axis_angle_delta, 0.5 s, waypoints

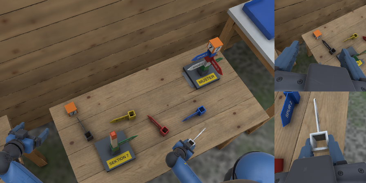R 343 -354 73, 23 -70 -68, -95 -31 0, 35. L 622 301 418, 59 -49 -64, -64 -77 0, 94. Base. Camera 129 127 1504, 39 -23 -89, -45 -89 4

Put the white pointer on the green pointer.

right position: 3.9 6.1 8.2; rotation: -0.01 -0.02 1.00 33.7; gripper: 0.0
left position: 0.0 0.0 0.0
base: 0.0 0.0 0.0
